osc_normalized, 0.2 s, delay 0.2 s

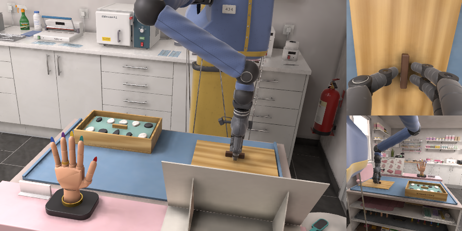R 693 -94 886, -6 2 -100, -96 26 7, 26, tips 0 -25 177, 15 24 178, -15 24 178. Base. Camera 1942 -504 1629, -90 10 -42, 9 99 5

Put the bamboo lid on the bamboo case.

[0.000, 0.000, 0.000, 0.000, 0.000, 0.000, 0.74, 0.000, 0.024, -0.002, 0.000, -0.023, 0.000, 0.000, -0.029, 0.000, 0.000, 0.000, 0.000]
